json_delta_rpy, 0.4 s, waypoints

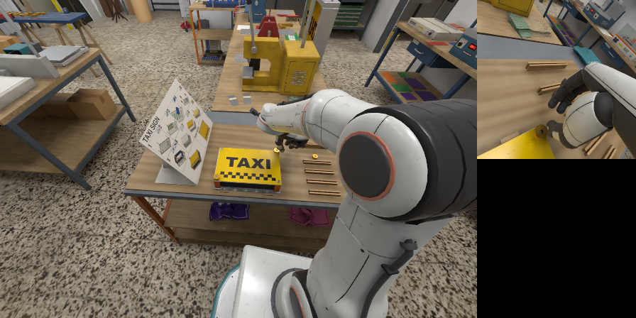R 609 78 103, 8 -1 -100, 73 -68 6, 24, tips 19 49 174, 34 94 178, 9 95 178, -14 57 94, -30 55 85. Base. Head 11 51. Camera 16 172 708, 62 13 -78, 20 -98 0

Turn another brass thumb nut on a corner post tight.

{"arm": {"position": {"x": -8.3, "y": 20.8, "z": 0.0}, "rotation": {"roll": -0.6, "pitch": 0.2, "yaw": 0.4}, "grip": 0.28, "thumb": {"thumb_x": 0.0, "thumb_y": -15.0, "thumb_z": 2.2}, "middle": {"middle_x": 0.0, "middle_y": -0.2, "middle_z": -0.1}, "ring": {"ring_x": -0.1, "ring_y": 0.1, "ring_z": -0.7}, "little": {"little_x": 0.3, "little_y": -0.1, "little_z": 0.0}}, "base": {"forward": -0.2, "left": 0.4, "turn_left": 0.0}, "head": {"pan": -0.6, "tilt": 0.0}}
